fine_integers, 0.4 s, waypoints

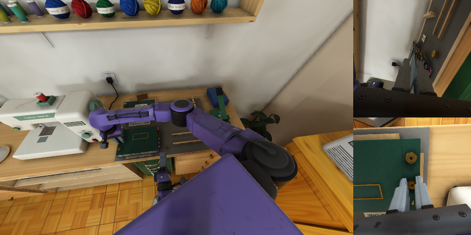R 517 83 824, 0 0 -100, 26 97 0, 16. L 318 -82 827, 91 -41 0, -4 -9 -99, 13. Base. Head -31 54. Camera 113 -38 1425, 50 -31 -81, -52 -85 0
51694,8254,82447,-4111,-31106,-46,1614,31766,-8191,82746,-10735,14791,-15804,1333,0,0,0,-5455,9391

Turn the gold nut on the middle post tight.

51698,8249,82464,-4828,-31002,-45,836,31773,-8196,82740,-10718,14780,-15807,1334,-2,1,-3,-5453,9390
